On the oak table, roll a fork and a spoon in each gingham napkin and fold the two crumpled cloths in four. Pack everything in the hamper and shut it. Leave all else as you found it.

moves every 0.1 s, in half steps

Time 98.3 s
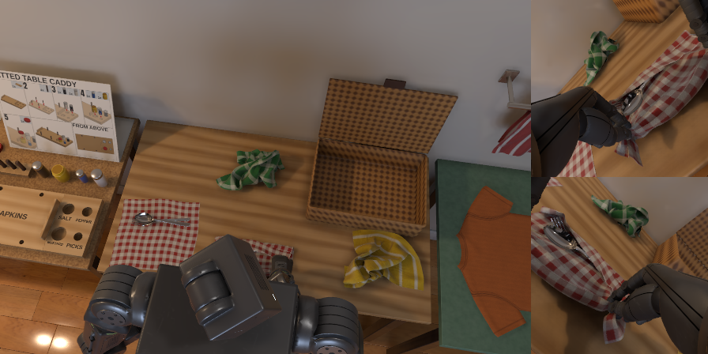C563 R514839336500600500508500600000t516538604i521545606m504535603r489539602l477540592e556789251 L472839341500600500478500402000t514466605i519457606m506461605r489462603l476460592e404789276

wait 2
R500496504 L500496504
R500494508 L500494508
R503490516 L501490514
R503486520 L503488518
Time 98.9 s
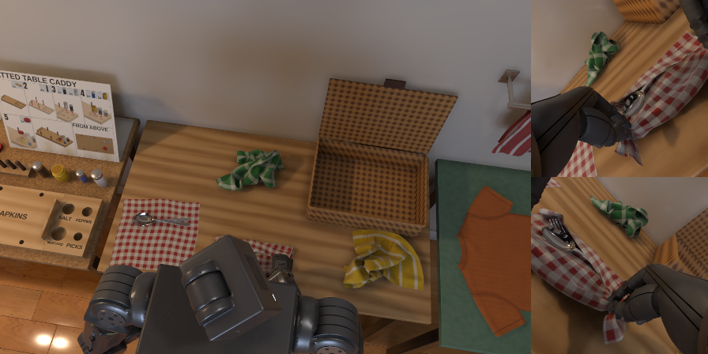C563 R514838337500600500508500600000t516538604i521545606m504535603r489539602l477540592e556790252 L472838342500600500478500402000t514466605i519457606m506461605r489462603l476460592e404789277

R503484522 L503486520
R503484524 L501484522
R503484524 L501484522
R503484526 L501486524
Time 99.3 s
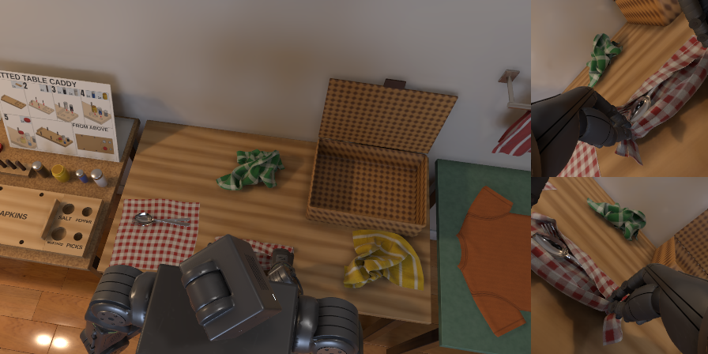C563 R515836341500600500508500600000t516538604i521545606m504535603r489539602l477540592e556791255 L472836346500600500478500402000t514466605i519457606m506461605r489462603l476460592e405790280

R505486526 L503488524
R505488528 L503490524498500500500
R505490528496500500500e503506532 L503490524496500500500
R505492528494500500500e504508538 L503492526494500500500
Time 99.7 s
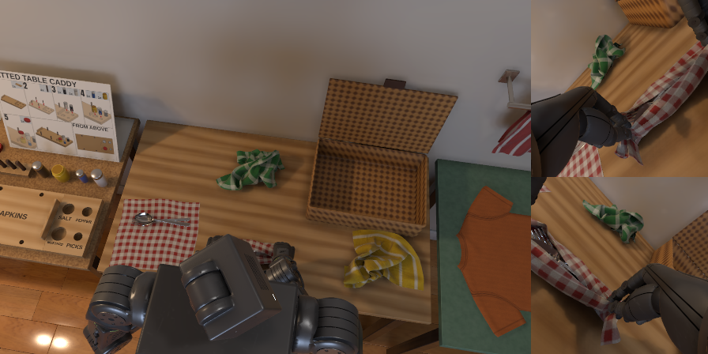C563 R516834346500600500508500600000t516538604i521545606m504535603r489539602l477540592e556792259 L473834350500600499478499402000t514466605i519457606m506461605r489462603l476460592e406791283

R503494528492500500500 L503494526492500500500
R503494530492500500500 L503496526492500502500
R503496530492500502500 L503496528492500502500
R503498530492500502500 L503498526492500502500
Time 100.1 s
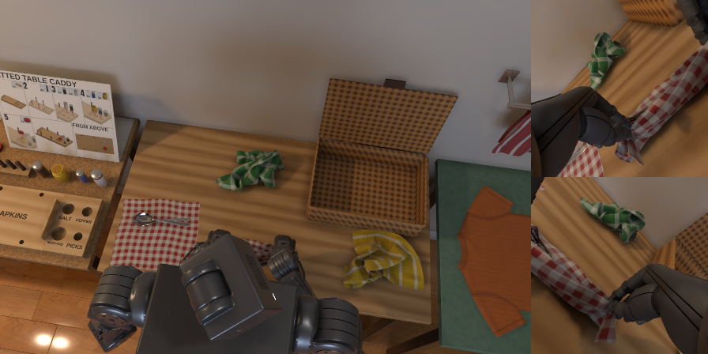C563 R516833350500600495508505600000t516538604i521545606m504535603r489539602l477540592e555793265 L473833354499600495479495402000t514466605i519457606m506461605r489462603l476460592e408792288

R503502530490500502500 L503500528492500500500
R505504530490500500500 L503504526492500502500e510502536
R505508528490500500500 L503506526490500502500
R505510526490500500500 L503508524490500502500
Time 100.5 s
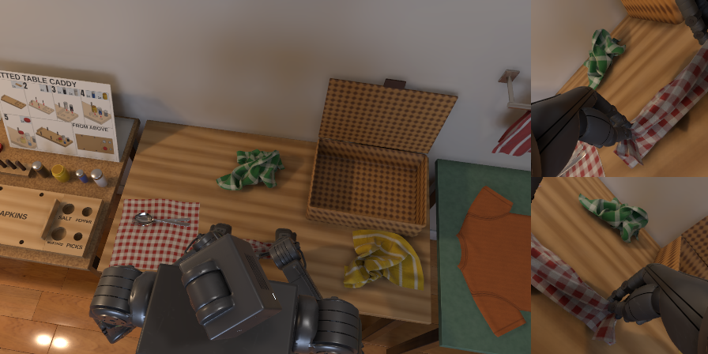C563 R517834355499599490508511599000t516538604i522545606m504535603r489539602l477540592e555794272 L474834358498599490479490403000t514466605i519457606m506461605r489462603l476460592e410793293

R503512526490500500500 L503510524488500503500
R503514524488500501500 L503510524488500503500
R503512524490500500500 L503510522490500502500
R503512520490500500500t500521490 L503510520490500502500
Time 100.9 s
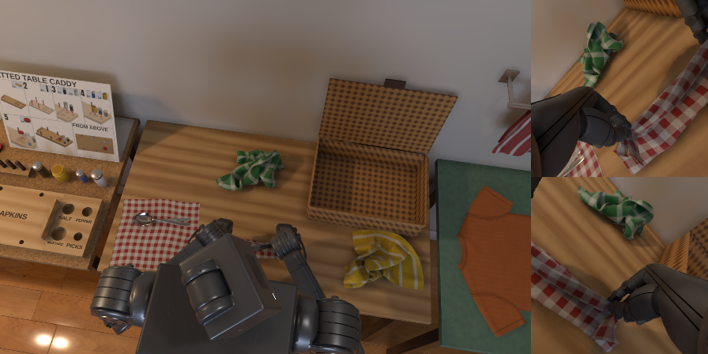C563 R518836359499599483508517598000t516539604i522545606m504535603r489539602l477540592e553794277 L474836362496599484479483404000t514466605i519457606m506461605r489462603l476460592e413793298

R503510518492500500500 L503508516492500500500
R503508512494500500500 L503506512494500500500
R500504508
R500502502
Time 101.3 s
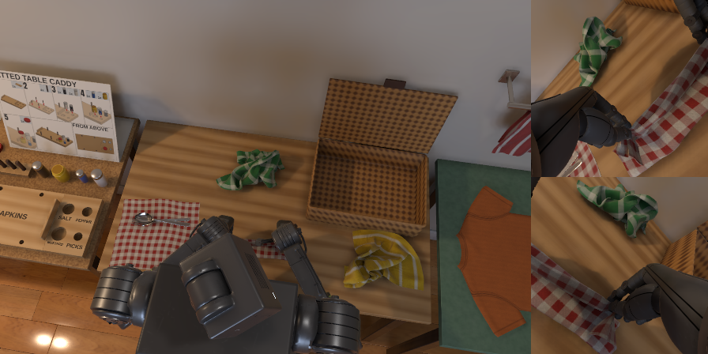C563 R518838361498598479507521598000t516539604i522546607m504535603r489539602l477540592e552794281 L475837364496598480479479404000t514466605i519457606m506461605r489462603l476460592e415793301

hold
hold
hold
hold
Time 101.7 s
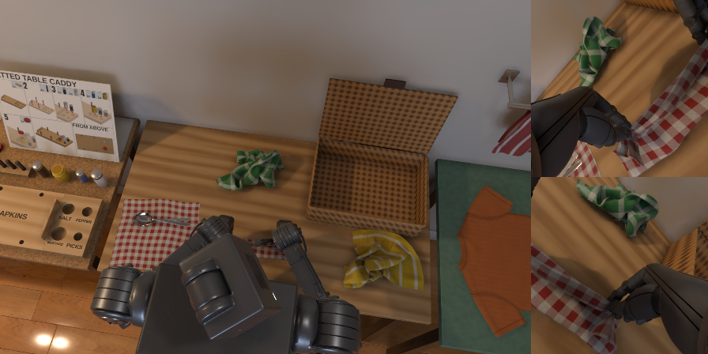C563 R518838362498598479507521598000t516539604i522546607m504534603r489539602l477540592e552794281 L475837365496598480479479404000t514466605i519457606m506461605r489462603l476460592e415793301

hold
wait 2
R500502500 L500502502498500500500
R502506502498500500500 L500504504
R502510506496500500500 L500508508496500500500
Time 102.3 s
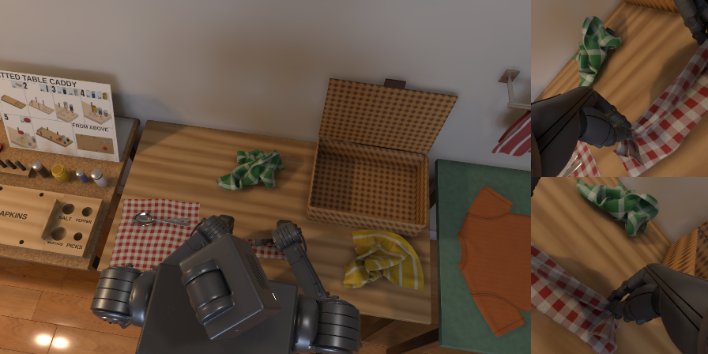C563 R518838362498598479507521597000t516539604i522546607m504534603r489539602l477540592e552794281 L475837365496598479479479405000t514466605i519457606m506461605r489462603l476460592e415793302

R502512510 L500510508
R502514510496500500500 L500512510496500502500
R501516512496500500500 L500512510496500502500
R500516510496500500500 L501512512496500502500
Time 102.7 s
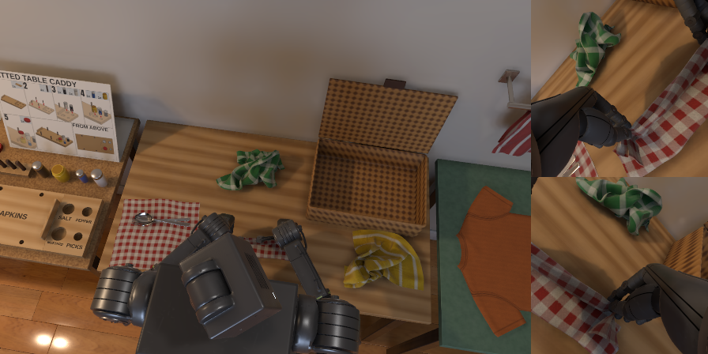C563 R518840363498597477507523597000t516539604i522546607m504534603r489539602l477540592e552794283 L475839367495597477479476405000t514466605i519457606m506461605r489462603l476460592e416793303

R500516510496500500500 L502512510496500500500
R502516510496500500500 L502514510496500500500
R502518510 L502514510
R502518508 L500514510
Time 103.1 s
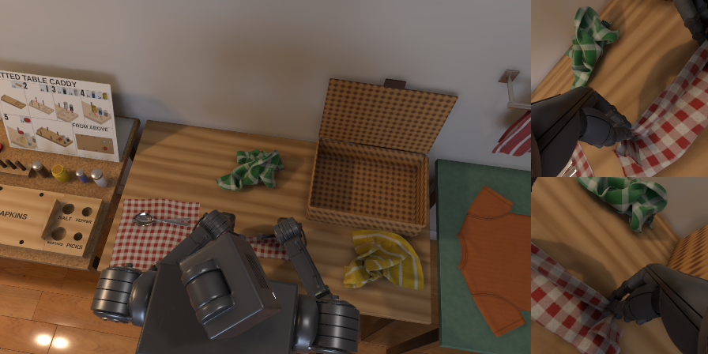C563 R519843365498597474507526596000t516539604i522546607m504534603r489539602l477540592e551794286 L475842368495597475479474406000t514466605i519457606m506461605r489462603l476460592e418793305

R500518508 L500514508
R500516506e505498512 L500514506
R500516506e511496516 L502512504
R502512504e517496515 L502510504
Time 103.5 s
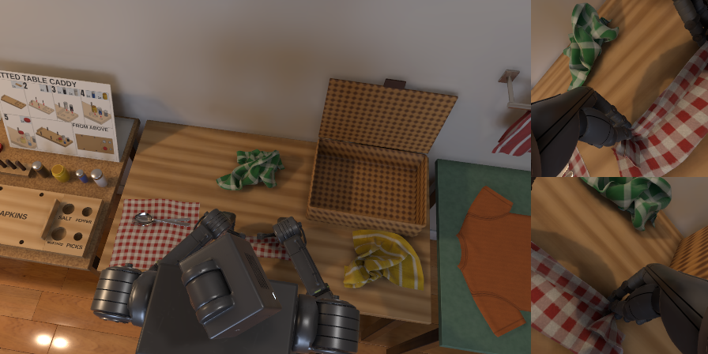C563 R519846367498597474507526596000t516539604i522546607m504534603r489539602l477540592e551794288 L475844370495597475479474406000t514466605i519457606m506461605r489462603l476460592e418793306

R502510504e517496515 L500508504
L500504502
hold
hold
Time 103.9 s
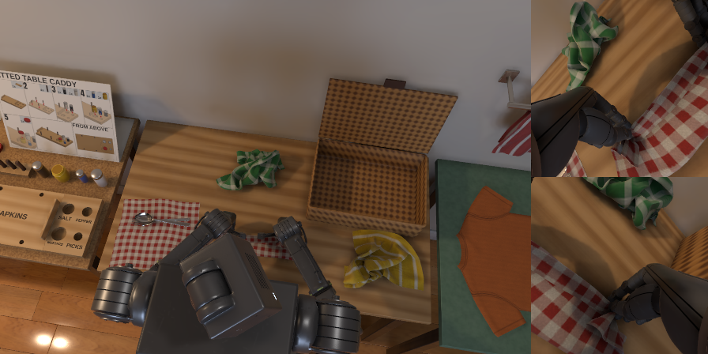C563 R519848367498597474507526596000t516539604i522546607m504534603r489539602l477540592e553793289 L476845370495597475479474406000t514466605i519457606m506461605r489462603l476460592e419794306

hold
hold
R500498500t500518491i495484493m500499499r500501500l500501500 L500500500t502471485i496518492m498507496r500499500l500499500
R500498504t498506496i496493497m500507501r500507500l499505501 L500500502t500485492i498507496m497498498r500493500l499494500
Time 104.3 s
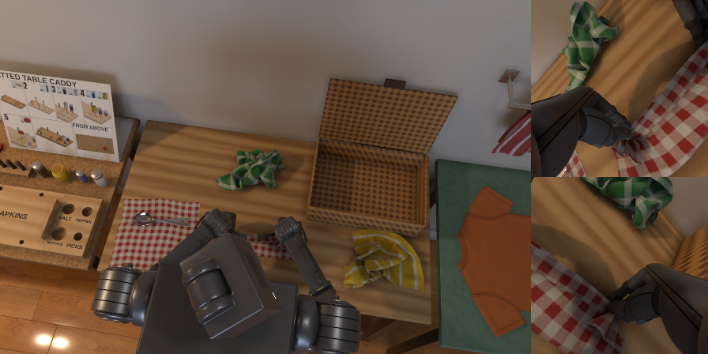C563 R519848367498597474507526596000t514540604i517548607m504535603r489539602l477541592e553793289 L476845370495597475479474406000t514466605i519457606m505461605r489461602l476460592e419794306

R500498506t498490500i498505499m500515502r500513500l499513501 L500498506t499503498i499492500m498489500r500486500l499487501
R500498506t499482501i501508498m499518503r500516500l500518501 L500498506t499512500i500487500m499485501r499484500l500484500
R500498506t497479502i500508498m500517502r500511500l500513500 L500496506t499514500i499486499m500486501r501490500l501487500
R500498506m500513501r501507500l501506499 L500498506t499511501i499490499m500490500r500493500l501494499
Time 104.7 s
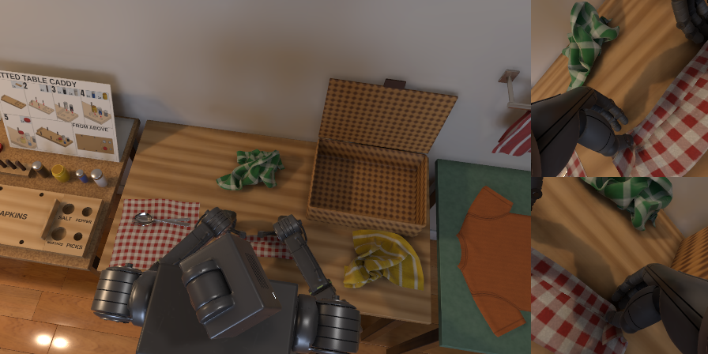C563 R519847369498597474507526596017t513524604i518555605m503552605r489555602l476557593e553793290 L476845372495597475479474406018t513476604i518445605m504447605r489446602l476444592e419793307

R500498506t499495500i500502500m500506500l501502499 L500498506t500504500i499497500m500495500l501497499
R500498506 L500498506m500498500
Rt500502500 Li500501500
Rm500499500
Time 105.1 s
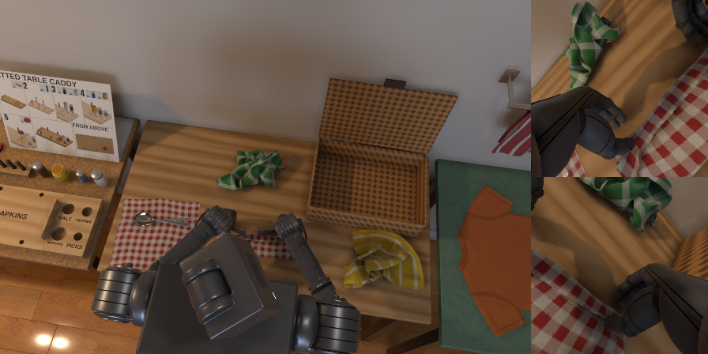C563 R519847370498597474507526596022t512522604i518556605m503557605r490557602l477558592e553793291 L476845373495597475479474406022t513478604i518444605m504443605r489443602l477442591e420793308

hold
R500498498
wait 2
R502498508 L502498506
R503494516 L503496516
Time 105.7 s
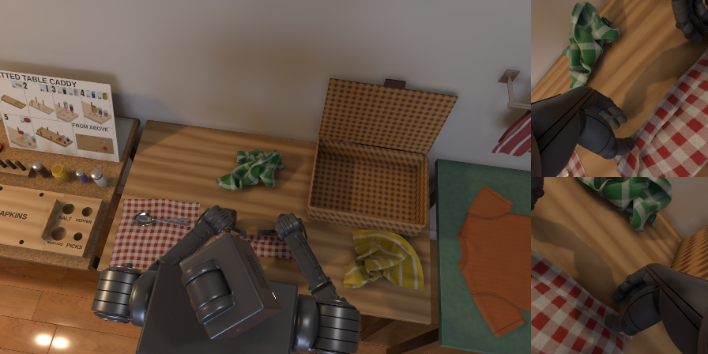C563 R519847370498597474507526596021t512522605i518556605m503556605r490557602l477558592e553793291 L476845373495597475479474406022t513478604i518444605m504443605r489443602l477442591e420793308

R503488524502500500500 L505492524502500500500
R503480524506500500500 L503486526504500500500
R503468514512500499500 L503478516510500498500
R500458500516500499500 L500470506514500497500
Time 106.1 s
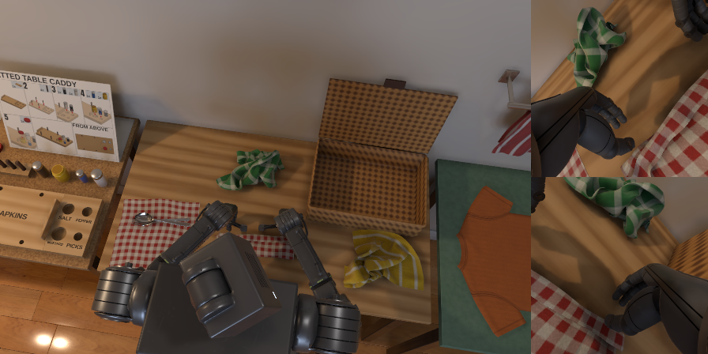C563 R520844374498597478507522597021t512522605i518556605m503556605r490557602l477558592e553793294 L477843377495597477479477405022t513478604i518444605m504443605r489443602l477442591e421793311

R499454488520500499500 L500464496518500497500
R497454482520500499500 L498462490520500495500
R497458476520500499500 L497466484520500495500
R495462470518500499500 L497468480518500495500
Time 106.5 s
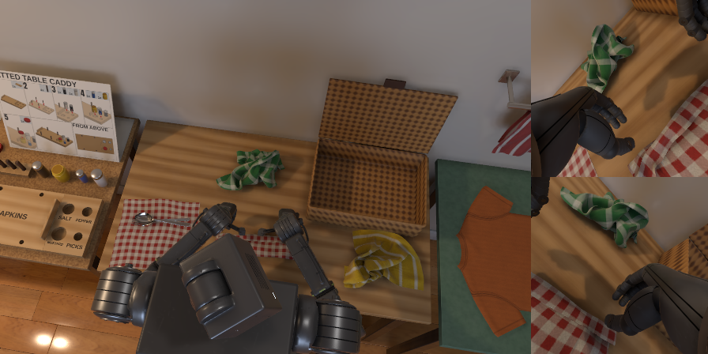C563 R520837372499599489507512599021t512522605i518556605m503556605r490557602l477558592e555793288 L476837376498599488479487403022t513478604i518444605m504443605r489443602l477442591e418793307

R494472462514500499500 L497474472516500497500
R494478456512500499500 L494478464512500497500
R494486452510500498500 L494484458510500498500
R494488450508500498500 L494488454510500498500
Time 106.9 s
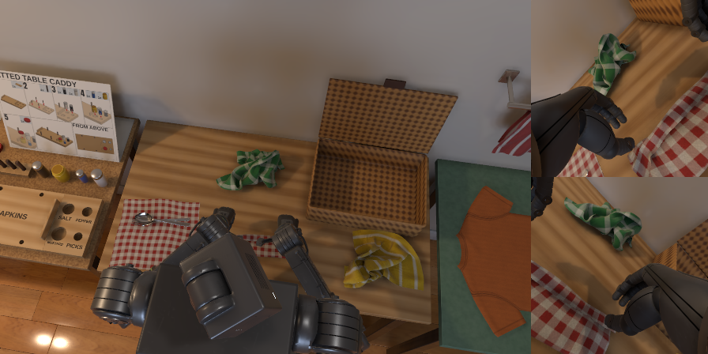C563 R519833365500600495508505600021t512522605i518556605m503556605r490557602l477558592e557794281 L476834371499600495478494403022t513478604i518444605m504443605r489443602l477442591e415793301

R494492452508500500500 L494490456508500498500
R494492456506500500500 L494490460508500500500
R494494462506500500500 L494492466506500500500
R495494470 L495494474
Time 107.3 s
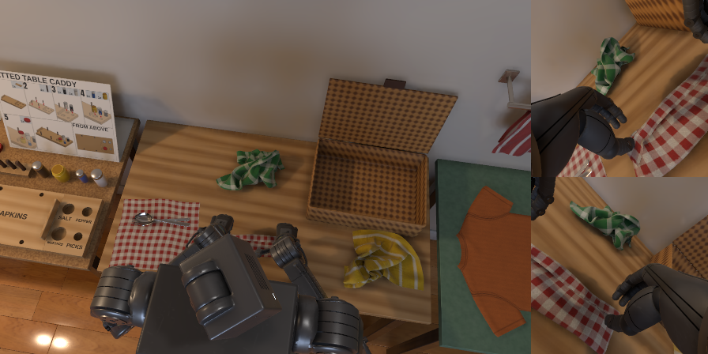C563 R518832359500600499508501600021t512522605i518556605m503556605r490557602l477558592e558793273 L475832365500600499478499402022t513478604i518444605m504443605r489443602l477442591e412793295

L497496482
R498498490 L498498490502500500500
hold
hold
hold
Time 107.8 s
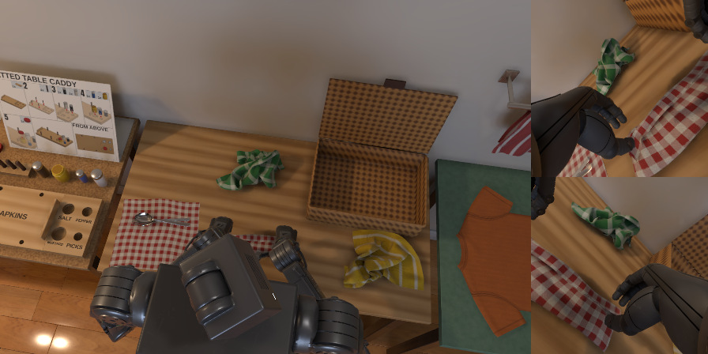C563 R517832357500600500508500600021t512522605i518556605m503556605r490557602l477558592e558793271 L474832364500600500478500402022t513478604i518444605m504443605r489443602l477442591e411793293

hold
B500505500
B499515500
B498526500
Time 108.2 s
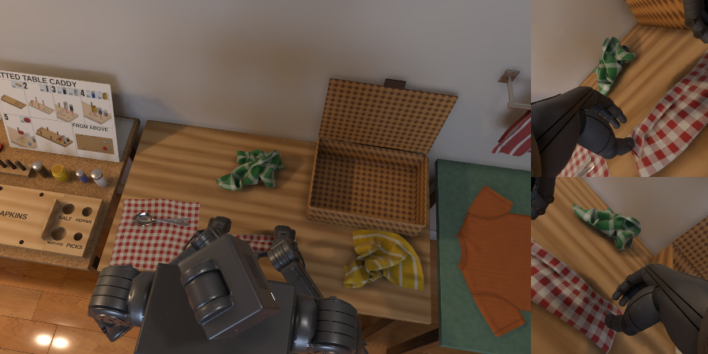C563 R515832358499600500508500600021t512522605i518556605m503556605r490557602l477558592e555793272 L472832364499600500478500402022t513478604i518444605m504443605r489443602l477442591e408793293

B498536500
L492500498 B498545500
B497553500
B496559500
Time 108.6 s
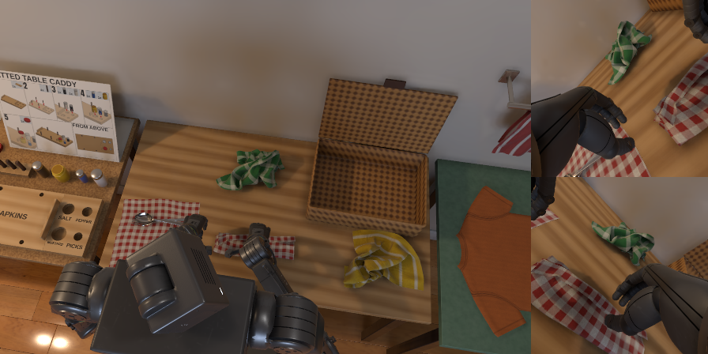C563 R494832360500600500508500600021t512522605i518556605m503556605r490557602l477558592e537793273 L451832366500600500478500402022t513478604i518444605m504443605r489443602l477442591e390793295

B496563499
B497566499
B497567500
B496566500
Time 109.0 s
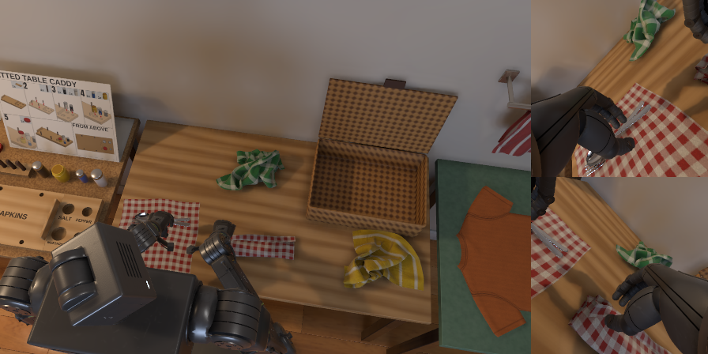C563 R466832362500600500508500600021t512522605i518556605m503556605r490557602l477558592e510793276 L423832369500600500478500402022t513478604i518444605m504443605r489443602l477442591e363793298

B496563500
B497559500
B497552500
B497544500
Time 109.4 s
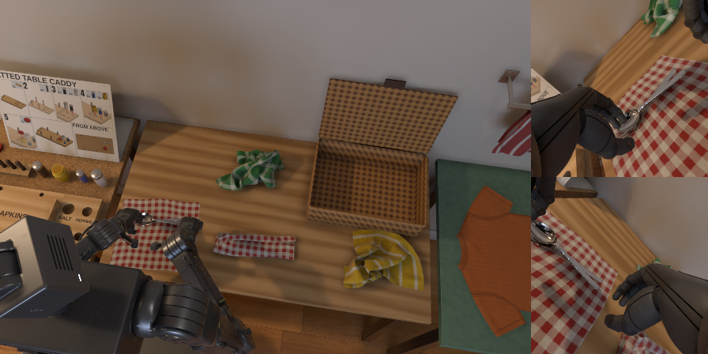C563 R442832365500600499508500600021t512522605i518556605m503556605r490557602l477558592e485793278 L399832371500600500478500402022t513478604i518444605m504443605r489443602l477442591e338793300

B498536500
B499526500
B499515500
hold
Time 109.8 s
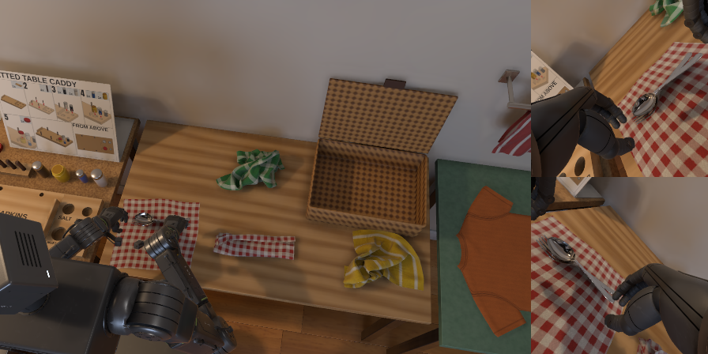C563 R432832366500600499508501600021t512522605i518556605m503556605r490557602l477558592e474793279 L390832372500600500478500402022t513478604i518444605m504443605r489443602l477442591e327793301

hold
hold
hold
hold
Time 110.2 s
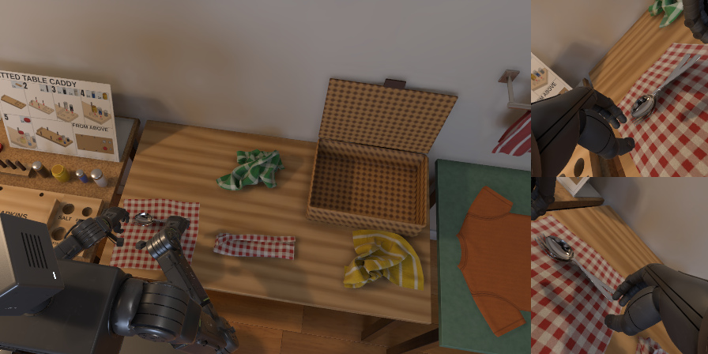C563 R433832365500600500508500600021t512522605i518556605m503556605r490557602l477558592e473793279 L391832372500600500478500402022t513478604i518444605m504443605r489443602l477442591e327793301

R498500504500492500500t500498500i500502500m500502500r500502500l500502500 L496500504500506500500t500502500i500498500m500498500r500498500l500498500
R502500510500484500500t500496500i500504500m500505500r500504500l500504500 L498500508500514500500t500504500i500496500m500496500r500496500l500495500
R507502516500474500500t500496500i500504500 L499502514500522500500i500496500
R507504522500468500500 L499504520500528500500
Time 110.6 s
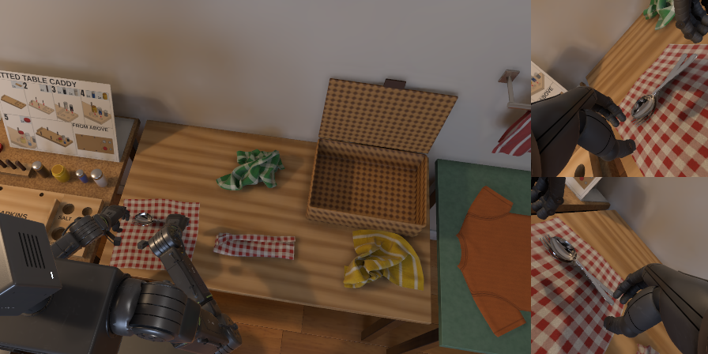C563 R434832367500600499499501600028t512519605i518560605m503560605r490560602l477562592e476793281 L390832373500600500471500404029t513481604i518440605m504440605r489440602l477438591e325792303

R507504526500464500500 L497506522500532500500
R505504528500462500500 L497504524500536500500
R507504528500462500500 L497504524500536498500
R507504528502460502500 L497504524500536498500
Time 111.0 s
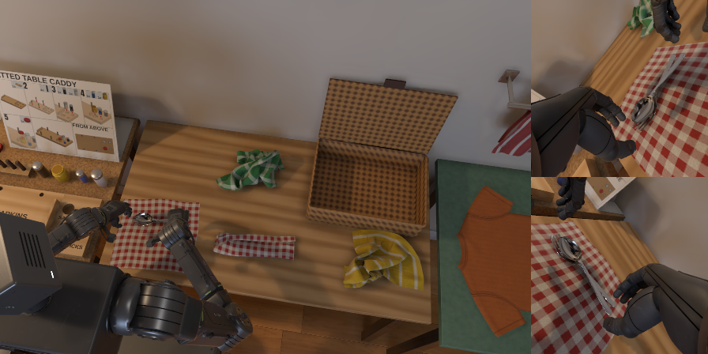C563 R435833372501600499478501598029t512519605i518560605m503561605r490561602l477562592e482790287 L390833377500600500453500412030t513482604i518440605m504439605r489439602l477437591e320790310

R507504526500460502500 L497504524500536498500
R507504526500460502500 L497504524500534500500
R507504528500460500500 L497504524500534500500
R507504528500460500500 L497504524500534500500
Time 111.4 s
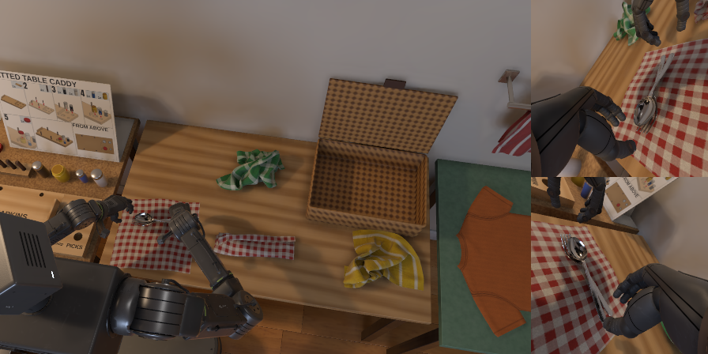C563 R436834376500600499457501590029t512519605i518560605m503561605r490561602l477562592e489787294 L390834382500600500437500422030t513482604i518440605m504439605r489439602l477437591e316787317

R507504528500462500500 L497504524500536498500
R507504526500462502500 L497504524500536498500
R507504528500462502500 L497504524500536500500
R507504528500460500500 L497504524502534500500
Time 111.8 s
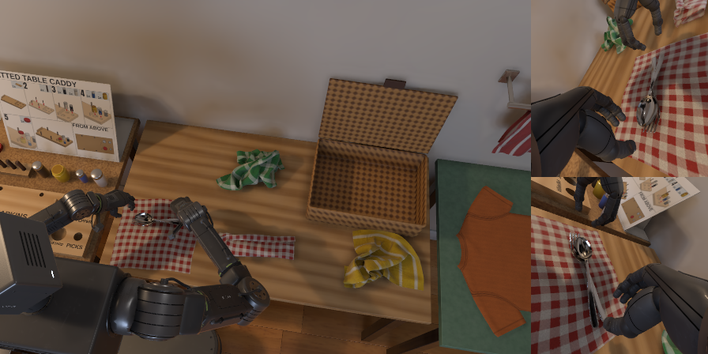C563 R437835381500600499438501579029t512519605i518560605m503561605r490561602l477562592e493783302 L389835386500600500423500437030t513482604i518440605m504439605r489439602l477437591e313783325

R507504528500460500500 L497504522502534500500
R507504528500460500500 L497502524500534498500
R507504526500462500500 L497504524500536500500
R507502528502462500500 L497502524500536498500
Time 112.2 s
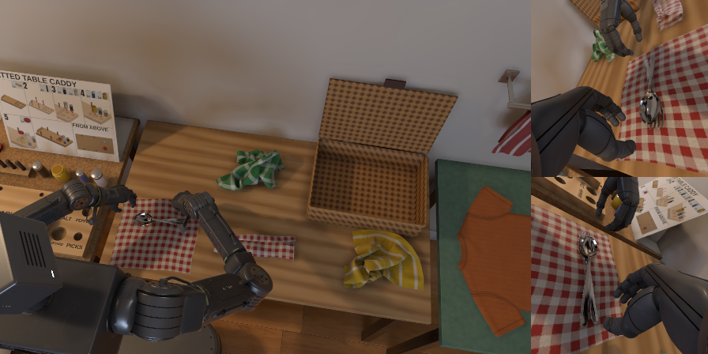C563 R438836385501600499423501563029t512519605i518560605m503561605r490561602l477562592e495779309 L389836390500600500412500453030t513482604i518440605m504439605r489439602l477437591e312779332

R507502528502462502500 L497504524500536500500
R507504528500460502500 L497504524500534500500
R507504528500460500500 L497504524500534500500
R505504528500460500500 L499504522500534500500
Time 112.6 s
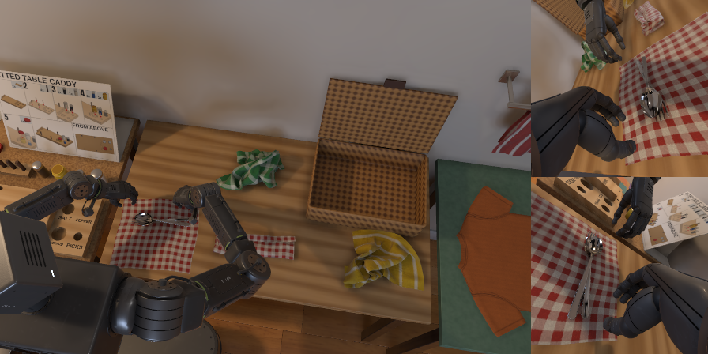C563 R439837390500600500411501545029t512519605i518560605m503561605r490561602l477562592e494776317 L389837394500600500404500470030t513482604i518440605m504439605r489439602l477437591e313776338

R505502528500460500500 L499504522500536498500
R507502528500462500500 L499504522500536498500
R505502524500464500500 L497502522500534500500
R505502522502466500500 L499502520500530500500
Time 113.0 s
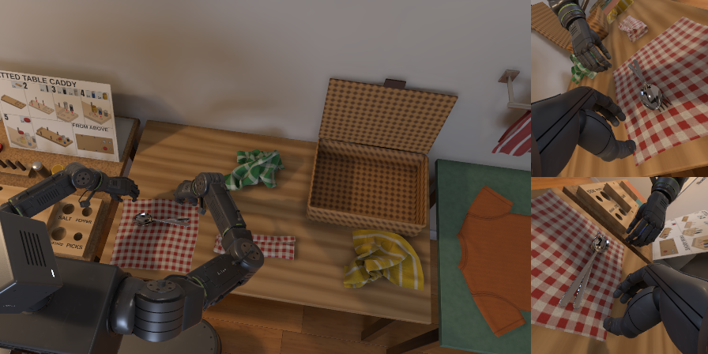C563 R440838395500600500403500526029t512519605i518560605m503561605r490561602l477562592e489774324 L389838398500600500401500489030t513482604i518440605m504439605r489439602l477437591e317774344

R505502518502470500500 L499502516500526500500
R503500514500476500500 L499500514502520500500
R502500508500486500500
hold
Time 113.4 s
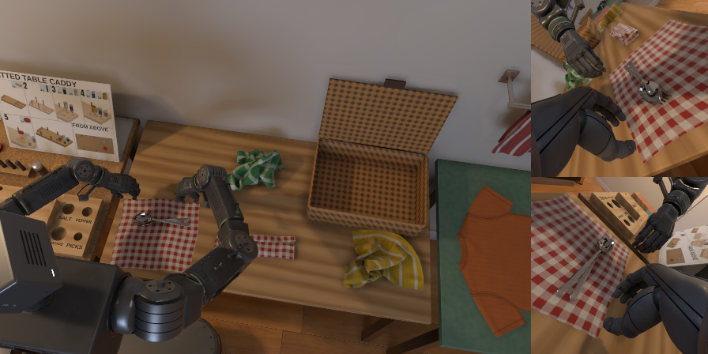C563 R441838397500600500401500513029t512519605i518560605m503561605r490561602l477562592e485773329 L388838400500600500400500500030t513482604i518440605m504439605r489439602l477437591e320774347

L500500498500502500500
hold
hold
L500498498
R500502498 L500500498
